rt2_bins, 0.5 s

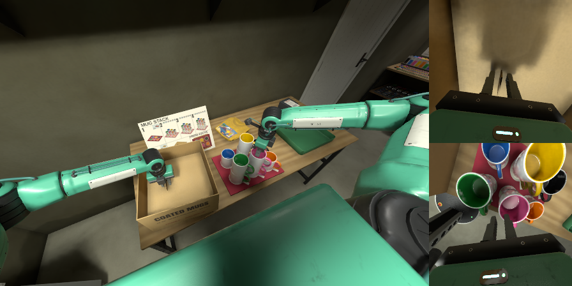R 447 -390 250, 1 0 -100, 60 -80 0, 17. L 527 72 121, 0 0 -100, -8 -100 0, 26. Base. Head -22 48. Camera 129 -31 798, 62 -25 -75, -37 -93 0

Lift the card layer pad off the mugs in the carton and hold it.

0 128 128 128 128 128 128 216 128 128 124 129 128 128 255 128 128 128 128 128
